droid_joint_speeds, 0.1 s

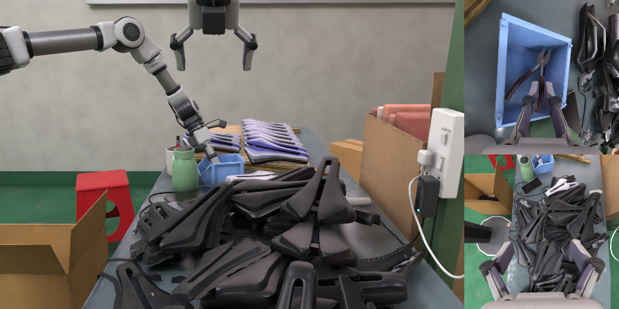R joints 133 -3 62 38 -76 78, 667 -90 419, -4 57 -82, 100 6 0, 96. L joints 107 40 72 50 -28 -63, 636 509 56, 47 -29 -83, 25 -86 44, 10. Torso joints 664. Camera 704 -741 453, -1 96 -28, 100 1 0

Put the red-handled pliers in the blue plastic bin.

[0.00, 0.00, 0.00, 0.00, 0.00, 0.00, 0.00, -0.08, -0.04, -0.05, 0.12, -0.02, -0.07, 1.00, 0.000]
